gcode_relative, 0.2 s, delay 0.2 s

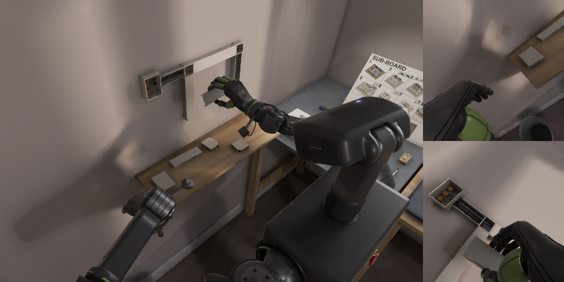R 578 -173 1170, 89 9 -45, 44 10 89, 36, tips 15 22 124, 21 73 125, 4 73 125, -13 72 122, -28 70 110. L 420 227 997, 0 0 -100, -100 0 0, 96, tips 15 12 123, 21 -106 124, 4 -106 125, -13 -107 122, -28 -104 102. Base. Camera -69 434 1769, 54 -50 -68, -67 -74 1

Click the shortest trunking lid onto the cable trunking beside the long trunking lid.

T1 G91 G1 X12.8 Y31.3 Z20.8 A0.4 B-7.7 C-0.5 S20.2
T2 G91 G1 X0.0 Y0.4 Z-0.1
